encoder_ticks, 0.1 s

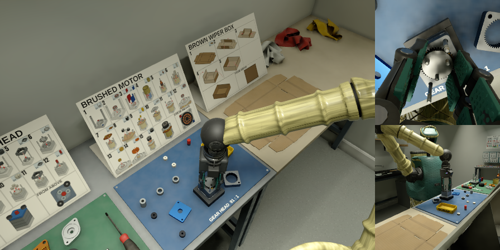R joints 155 33 39 128 -48 -60 86, 535 -127 80, 1 0 -100, -45 -89 -1, 35. Torso joints 448. Camera 113 147 890, 61 -28 -74, -40 -92 1
3810,2418,2489,3505,1497,1363,3029,35,448

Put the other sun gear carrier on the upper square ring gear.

3809,2417,2489,3505,1497,1365,3030,50,448
